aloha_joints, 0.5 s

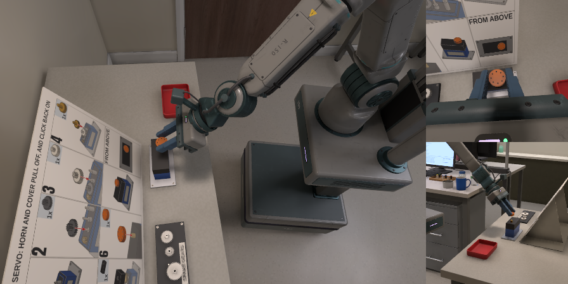R joints -17 22 11 118 -104 16 -66, 604 213 118, 70 11 -70, 15 -99 0, 29. Torso joints 424. Camera 512 528 688, -5 -50 -87, -99 -5 9
[-0.297, 0.378, 0.186, 2.057, -1.807, 0.280, -1.145, 0.26, 0.424]

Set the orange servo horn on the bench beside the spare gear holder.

[-0.414, 0.402, 0.300, 2.155, -1.923, 0.448, -0.916, 0.17, 0.424]
